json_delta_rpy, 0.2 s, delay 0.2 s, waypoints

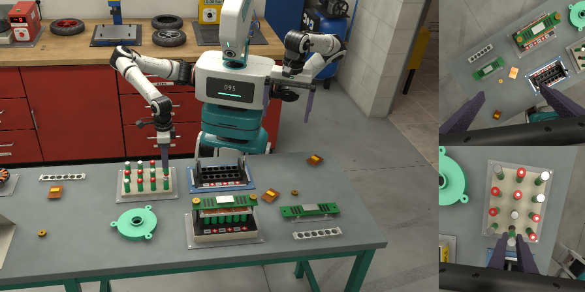R 455 -183 107, 0 1 -100, -93 -37 0, 20. L 437 250 395, 0 0 -100, 0 -100 0, 128. Base. Camera 1633 279 1094, -80 -17 -58, -23 97 4

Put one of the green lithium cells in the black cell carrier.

{"right": {"position": {"x": -14.0, "y": 58.3, "z": 70.0}, "rotation": {"roll": -0.1, "pitch": 0.0, "yaw": 0.6}, "grip": 0.08}, "left": {"position": {"x": -1.0, "y": 0.3, "z": -0.1}}}
